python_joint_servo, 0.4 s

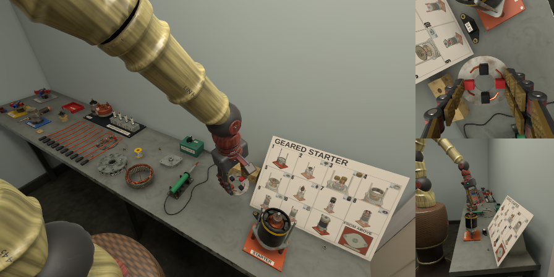R joints 20 -9 26 120 2 25 -87, 473 -154 212, 29 -9 -95, -87 39 -30, 59. Torso joints 201. Base. Camera 40 -297 710, 69 41 -60, 52 -85 2
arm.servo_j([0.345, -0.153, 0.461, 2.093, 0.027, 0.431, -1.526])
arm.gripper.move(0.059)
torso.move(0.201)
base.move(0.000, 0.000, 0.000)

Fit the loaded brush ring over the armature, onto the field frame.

arm.servo_j([0.532, -0.104, 0.381, 1.975, 0.016, 0.655, -1.959])
arm.gripper.move(0.049)
